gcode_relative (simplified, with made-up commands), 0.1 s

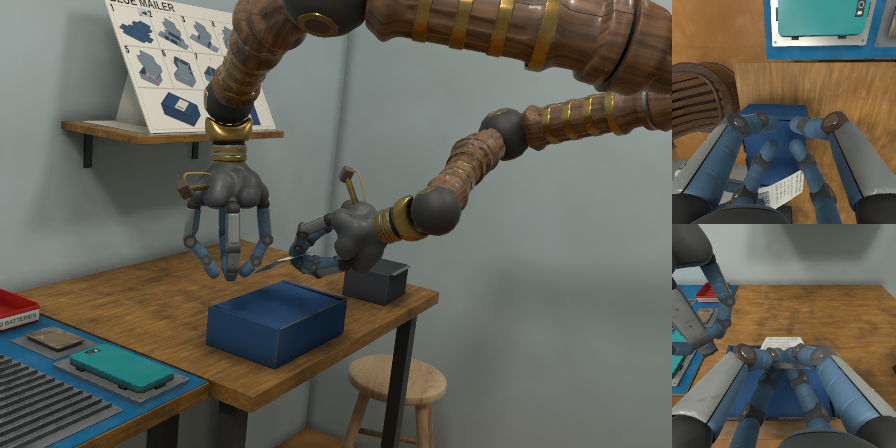R 724 56 966, 88 0 -47, -33 -71 -63, 2, tips 0 -11 177, 11 0 178, 0 11 179, -11 0 179. L 775 199 956, -10 0 -99, 71 71 -7, 30, tips 0 25 179, 24 0 179, 0 -25 179, -25 0 179. Base. Camera 54 1140 1309, 47 -85 -21, -86 -50 11

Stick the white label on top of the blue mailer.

T1 G91 G1 X-0.4 Y-0.1 Z-6.9 A0.0 B0.0 C0.0 S0.0
T2 G91 G1 X0.0 Y-2.5 Z-0.6 A-0.1 B0.3 C0.0 S29.8
